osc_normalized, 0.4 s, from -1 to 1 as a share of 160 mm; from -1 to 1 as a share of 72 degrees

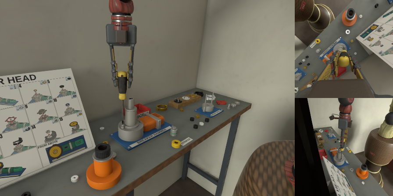R 602 -70 239, 0 0 -100, 81 59 0, 31. Camera 212 401 411, 49 -80 -36, -85 -53 3

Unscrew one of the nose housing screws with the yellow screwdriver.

[0.027, 0.008, 0.002, -0.002, 0.000, -0.705, 0.67]
